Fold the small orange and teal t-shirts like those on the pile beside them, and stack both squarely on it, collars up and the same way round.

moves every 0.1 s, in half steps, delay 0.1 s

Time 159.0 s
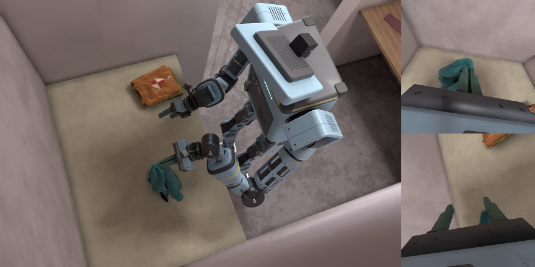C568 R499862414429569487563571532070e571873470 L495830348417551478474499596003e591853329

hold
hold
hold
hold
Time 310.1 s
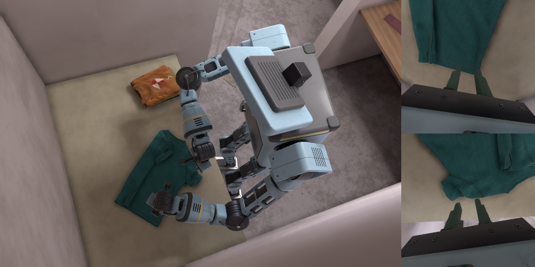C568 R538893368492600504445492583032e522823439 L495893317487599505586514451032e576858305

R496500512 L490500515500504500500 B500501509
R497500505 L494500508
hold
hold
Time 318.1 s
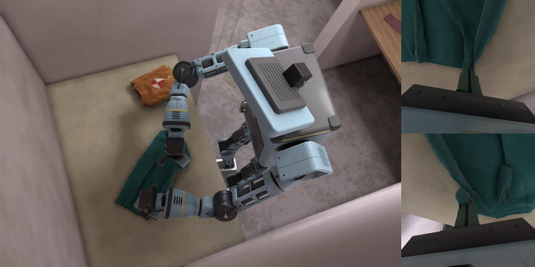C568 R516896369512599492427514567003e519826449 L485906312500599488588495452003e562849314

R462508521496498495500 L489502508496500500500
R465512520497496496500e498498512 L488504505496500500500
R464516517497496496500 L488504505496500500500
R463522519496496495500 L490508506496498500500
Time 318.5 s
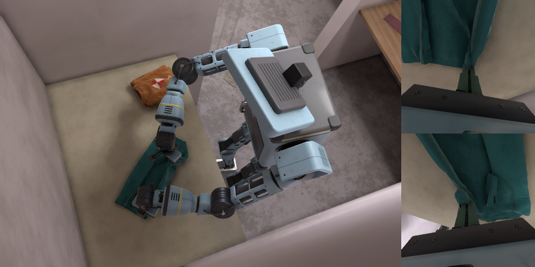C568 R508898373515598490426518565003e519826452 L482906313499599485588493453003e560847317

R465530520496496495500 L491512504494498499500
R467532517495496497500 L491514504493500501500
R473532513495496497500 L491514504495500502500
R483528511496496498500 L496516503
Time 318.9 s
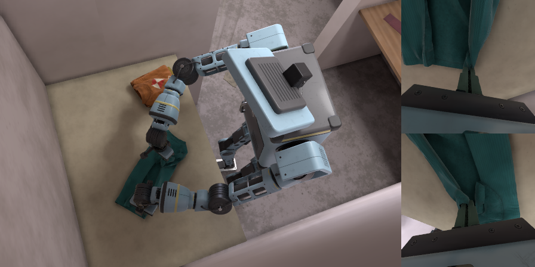C568 R501904377519597488425523562003e520830452 L480909314499598481588491453003e557845320

R487520507498496499500 L496512503497500501500
R493516505 L496510503
R495516504499498497500 L496508503498500499500
R496512503496498498500 L497508501498498499500
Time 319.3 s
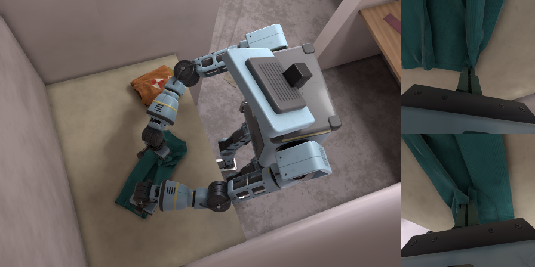C568 R498908379520597487424524560003e521832452 L480911315499598479588491454003e556845322

R497508501496496498500 L500508500
L500506500497500501500
hold
L500502500500500500500
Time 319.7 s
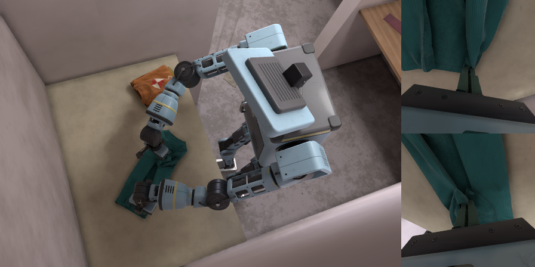C568 R498910379522596486423526558003e521833451 L479912315499597477588490454003e556844323

hold
L500500500
hold
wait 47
R496500500502502501500 L504500497
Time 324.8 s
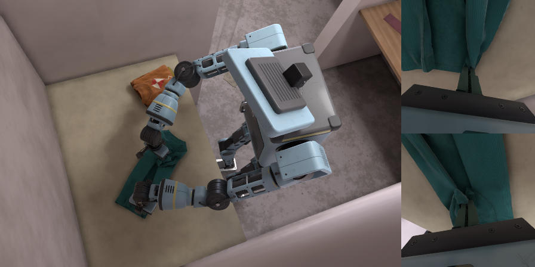C568 R498910379522597486423526558003e521833451 L479912315499597478588491454003e556844323

R489500499504504502500 L506500497
R487498500504504502500 L509500496
R486498502502504501500 L510498494
R486500502501504503500 L510498494
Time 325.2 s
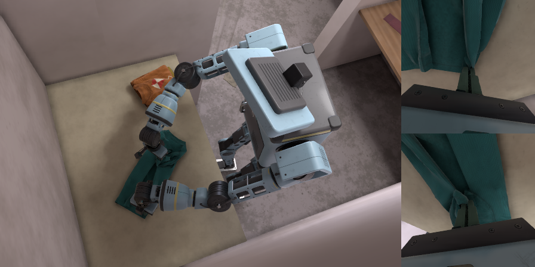C568 R496910379520597487424524560003e521832450 L481912314499597478588491454003e557845322

R488500501501504503500 L507500495
R494500499 L504500497
hold
R500500500
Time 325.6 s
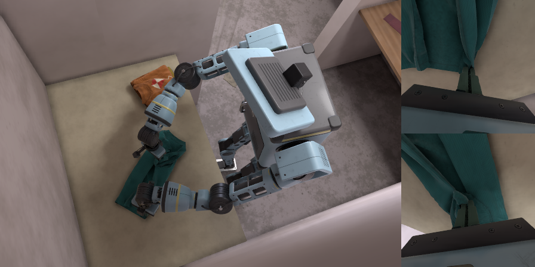C568 R494910379519597488425523562003e521832449 L482912313499597478588491454003e559847320

hold
L498500499500502500500
R502500501 L491500504
R503500504 L484500510
R502502505 L480498512
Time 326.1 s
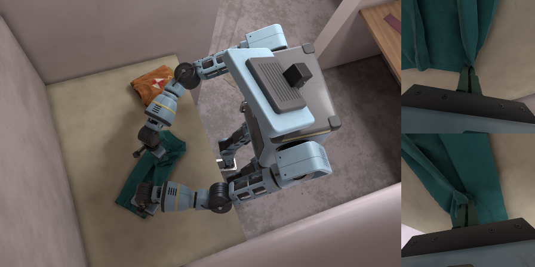C568 R494910380519597488425522562003e521832449 L480912314499598478588491454003e557845322

R499502506502502501510 L481500510500500500510
R497500505502502501508 L485500508500500500508
R495498506500500500513 L487498507500500500513
R494498508 L489498508
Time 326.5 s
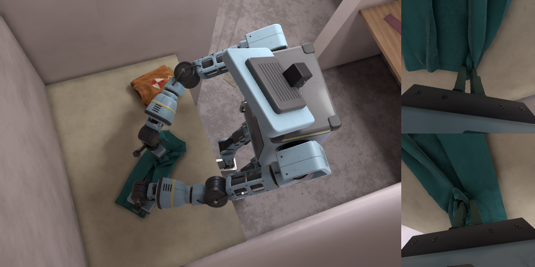C568 R493910381518598488425522563013e521832450 L477912316499598478588491454018e552840326

R494498508500500500510 L487498507500500500505
R496492507 L486498506498500504500
R497486505 L483494507498502508500
R500480504 L485494508498502508500
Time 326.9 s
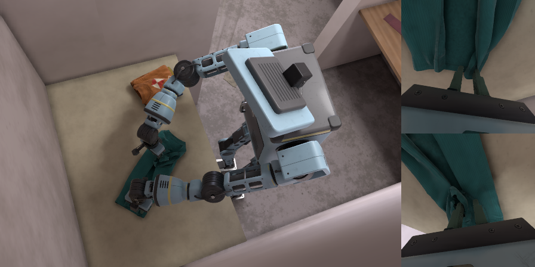C568 R492908383518598488425522563023e520831452 L473911318496597477588493453023e550838329

R503474504500500500506 L486490509501500507503
R504472505504504502500e488478514 L489486512500500504500
R508472502506510505504 L494484512
R513472500508512506500 L497478514
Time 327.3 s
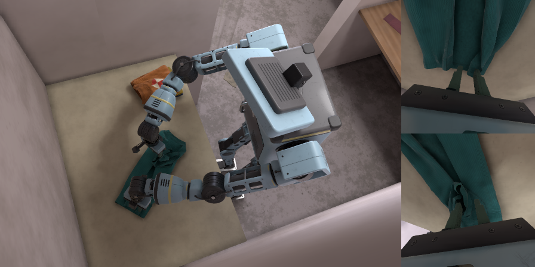C568 R493903383516598490427519566033e518827455 L471908320493597477588495453026e551838329

R521470499508512506503 L498470512500500500504
R528468499508512506500 L503466513
R533464497508514506503 L503462513
R536462496508514506500 L505458516
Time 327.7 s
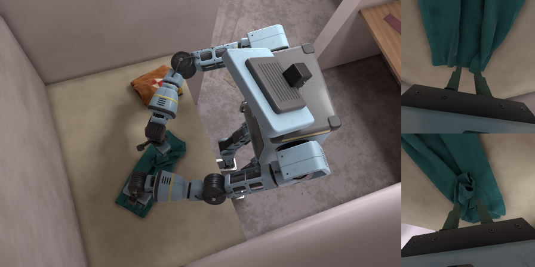C568 R499895383509599494433511574039e517823458 L471901323493597477588495453030e552840327

R537464494506510505500 L508460515
R524476497504506505500 L504474509
L501492503500500500503
R500500500
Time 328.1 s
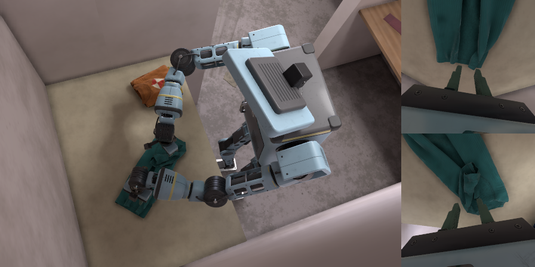C568 R504890382505600497437506578039e516820458 L472895325493597477588495453032e553841326

hold
hold
hold
R504514518500492500514 L495506497499500502513
R507526535501482503527 L488514496498500504528
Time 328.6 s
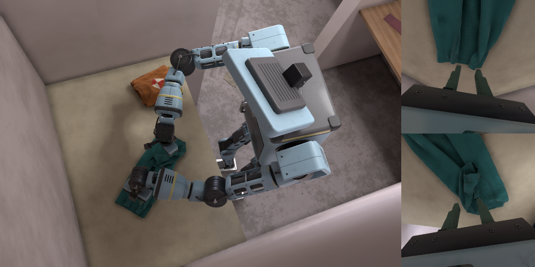C568 R504890382506600497436506577041e516821459 L472895325492597477588496453040e553840326

R506532541501478503500 L487518495497500505500
R508530538501478503517 L487516495495500506516
R507530535501480503500 L488518494495500504500
R507526530500480504513 L488518496495500504515
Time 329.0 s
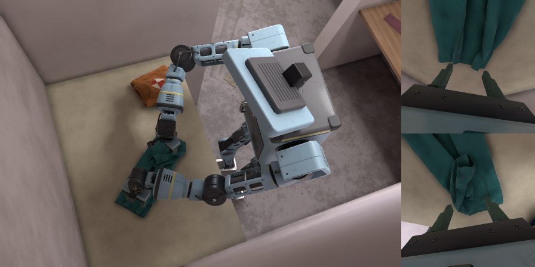C568 R506897391504600498425504566079e516823466 L469899324489596474588497453076e551839328

R504526527500480504500 L490518497497502505500
R504526522501480503513e501500512 L492518498497502505515
R502526514501480503500 L495520497495500504500
R500524509503480504500 L496520498495500504500
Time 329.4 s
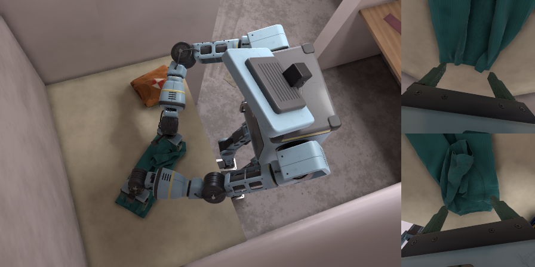C568 R507903396502600499416502554105e517824470 L467903323485595472588499452105e551839330

R500524504502488501500 L498520499
R500522500500496500500 L500518500
R500522500 L500518500
R500520500 L500520500
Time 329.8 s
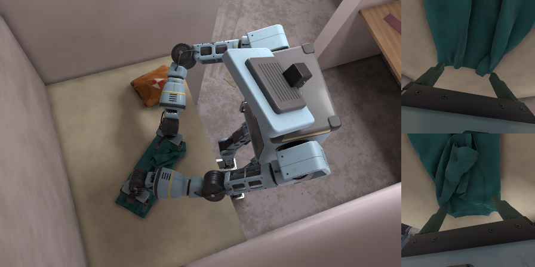C568 R507908397501600500412501547105e517826469 L467907323484594470588500452105e551839332

R500520500 L500520500
R500520500 L500520500
R500520500 L500522500
R499516502 L498518499
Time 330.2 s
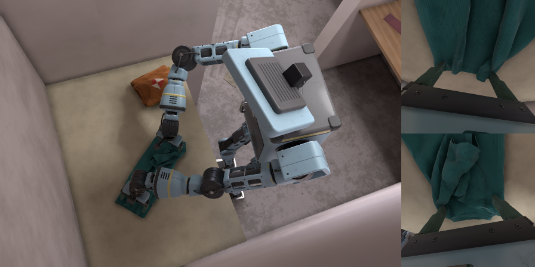C568 R507912397501600500412501547105e518828468 L467911323484594470588500452105e550838334

R499510502 L500512500
hold
hold
hold
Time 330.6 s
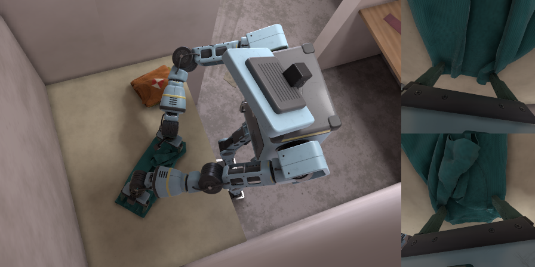C568 R506914397501600500412501547105e519829468 L467914323484594470588500452105e548835337

hold
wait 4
R500502500 L500504500
R500504500 L499506502
R500506500499500502500 L499504502499498502500
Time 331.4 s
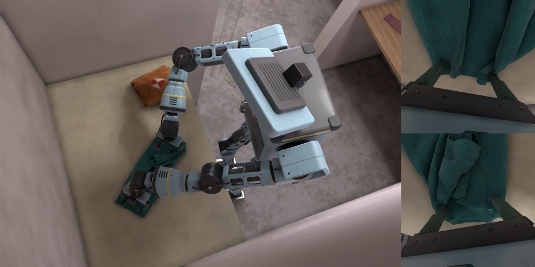C568 R506914397501600500412501547105e519829468 L467914323484594470588500452105e548834338

R500508500 L499506502
R500506500
R498504499 L500504500
L500502500
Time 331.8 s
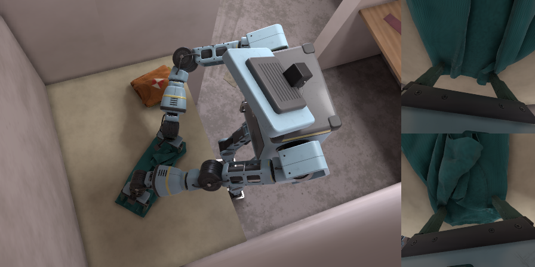C568 R507915397500600499412500547105e519830467 L467914323484594469588500453105e547833340

hold
R500502500 L500502500502500501500
hold
hold
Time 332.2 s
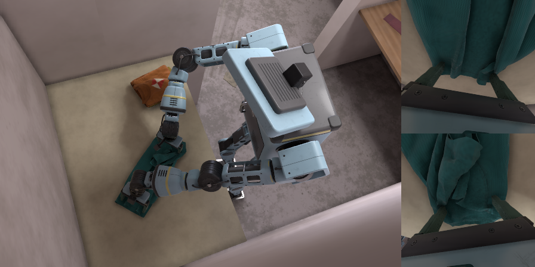C568 R507915397500600499412500547105e519830467 L467914323484594470588500453105e548834338

hold
R499502502502502501500
R501502503 L501504503
R506504505502502501500 L502504505
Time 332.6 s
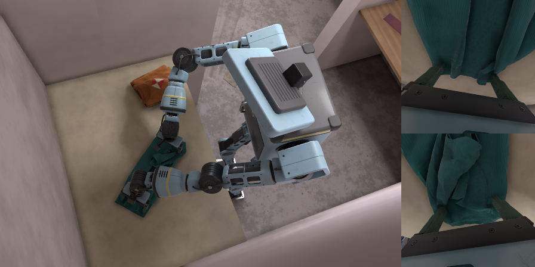C568 R507915397500600500412500548105e519830467 L467914323483594470588500453105e548835338

R512504508 L505502512503502499500
R519502512502504501500 L510504516503504499500
R523504516502506501500 L510504519503506499500
R528504516503506499500 L511502522503506499500
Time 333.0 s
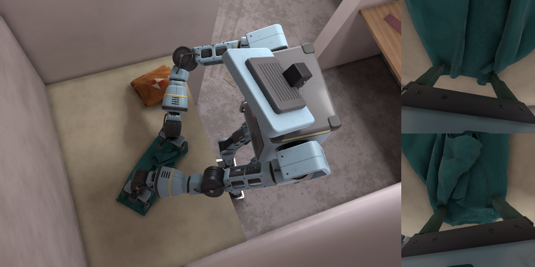C568 R510915399499600500414499550105e519830470 L468914327483594471587500450105e551841334

R532504517503506499500 L514504525501506498500
R534504517502508501500 L515504528501508498500
R536502517500510500500 L514502530503510499500
R539504516500510500500 L512504529503510499500
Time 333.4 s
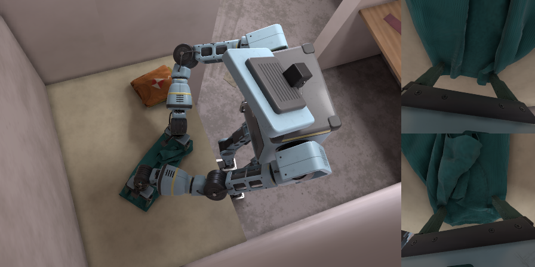C568 R516915402500600500416500554105e520831473 L471914331483595473584500446105e554845333

R541504512503510499500 L512504529504510497500
R540504509503512499500 L512502529504512497500
R540504505503512499500 L511504526504512497500
R538504504502512501500 L510504523503512499500
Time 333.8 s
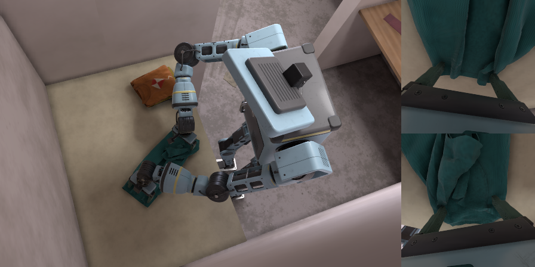C568 R525915404500600500422500562105e521833476 L474914338482595477579500438105e558849332

R538504501502512501500 L509504522503512499500
R534504500503512499500 L508504520504512497500
R530504498501510498500 L506504519504512497500
R524504497500508500500 L504504513501510498500
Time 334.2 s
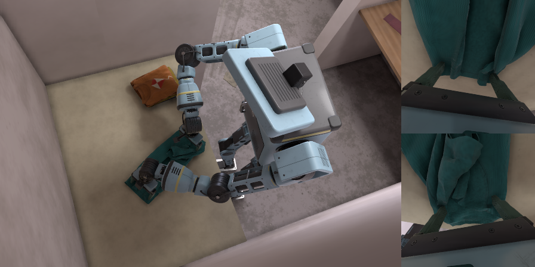C568 R532915404500600500427500568105e522835476 L475914342481596480574500432105e559851332

R514504498502506501500 L503504508
hold
hold
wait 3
R506504501 L501504503503502499500
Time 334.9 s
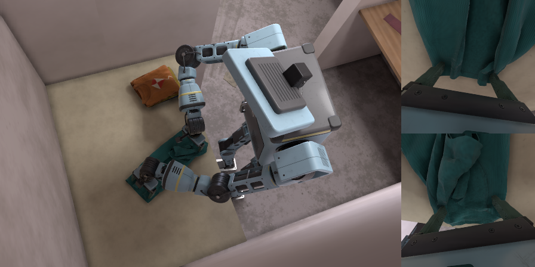C568 R534915403500600500429500571105e522836476 L475914343481596480571500430105e559851332

R516504499501504498500 L503504508503506499500
R521504498501506498500 L503502513503508499500
R522502496502508501500 L503504515501508498500
R524502492502510501500 L503504515501510498500
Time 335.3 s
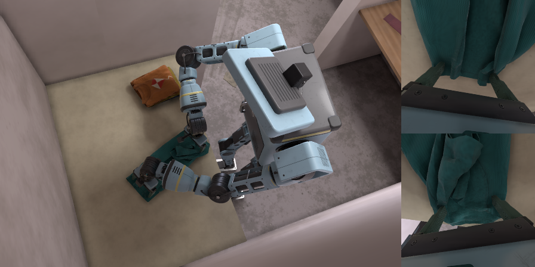C568 R538915403500600500432500574105e523837475 L476914345480596482568500426105e559852332

R525504490502512501500 L502502517503512499500
R526504489500512500500 L502504517504512497500
R529504488501514498500 L502504519502514496500
R529502488503514499500 L502504521501514498500
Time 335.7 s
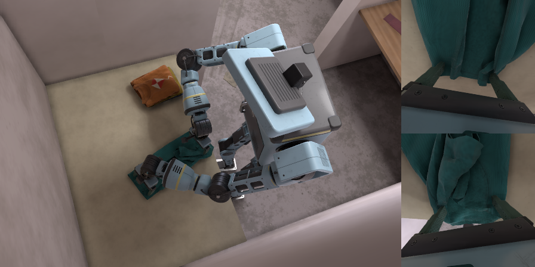C568 R543915401500600500438500579105e524839473 L476914348480597485562500421105e560852332

R527502487502514501500 L501502523503514499500
R528504485500516500500 L501502523504516497500
R526504484500516500500 L501504525502516496500
R523502485502514501500 L501504525501516498500
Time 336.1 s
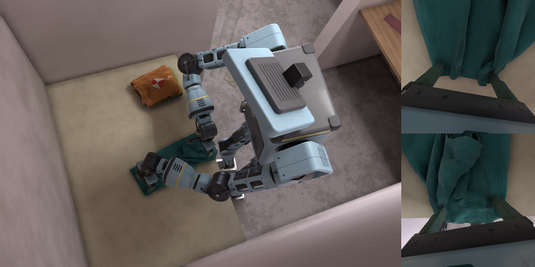C568 R549915397500600500449500586105e526843469 L476914354481597488552500414105e559852334

R523502487503514499500 L501502525503516499500
R521504486501514498500 L501502523503514499500
R518504487500514500500 L501504523501512498500
R516502490502512501500 L500504522501512498500
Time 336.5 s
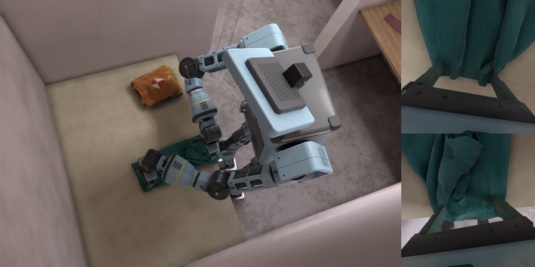C568 R553915394500600500458500591105e528846466 L476914358480598491542500409105e559851336

R514504491502510501500 L501502521501512498500
R511504492501508498500 L501504516501510498500
R510502494501508498500 L500504513503506499500
R507504495502506501500 L502504510503504499500
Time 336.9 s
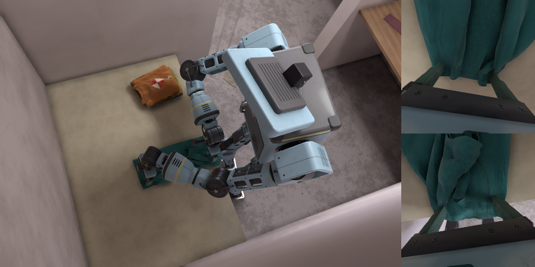C568 R556915393501600500463500593105e529847464 L476914362481598492536500407105e558851337

R504504497502504501500 L501504507501504498500
R503502499
hold
hold
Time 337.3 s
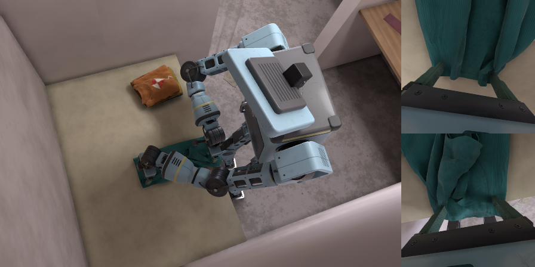C568 R556915392500600500466500594105e529848463 L476914363481598493534500406105e558850338

R500482500 L502484501
R498462499 L503464499
R496456498 L500458496
R496462500500502500494 L501466494500498500495
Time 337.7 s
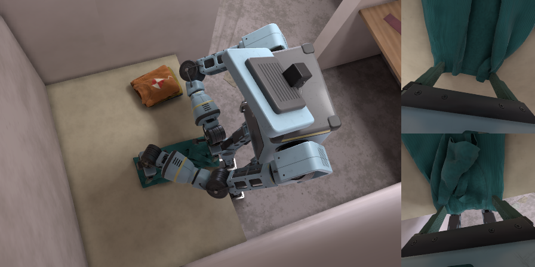C568 R556909392500600500466500594105e527846463 L477908362481598493534500406105e558850335

R490470502499514497500 L503474495503488499500
R483478502499528497495 L505480491506476497493
R475482505499534497500 L506484488506472497500
R467484508499536497494 L508486484506470497494
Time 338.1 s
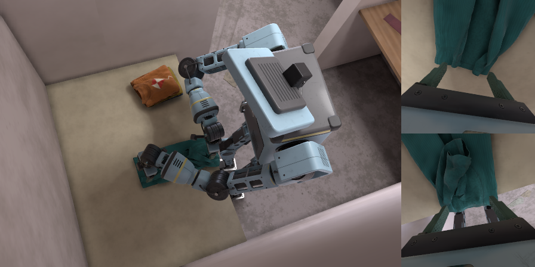C568 R552903393501600499483501598094e526844466 L477903361483598494548503412094e558850334

R459486510499536497500 L512488481506470497500
R451486513499534497494 L512488477506472497494
R444486512497534496500 L512490477507472495500
R439488514497536496494 L511490479507470495495
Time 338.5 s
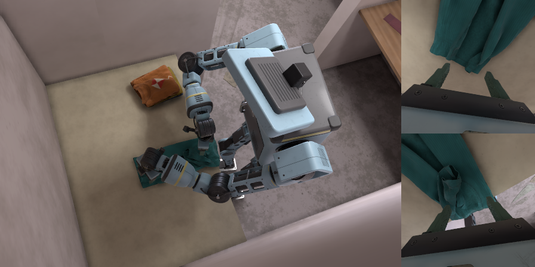C568 R542900395503600497509502600082e526843472 L480900356487599496566506425082e559851331

R435490512499536497500 L513492480506470497500
R435492509499534497495 L513494480506472497494
R435492505499534497500 L510494480506472497500
R436494503499534497494 L507496486506470497494
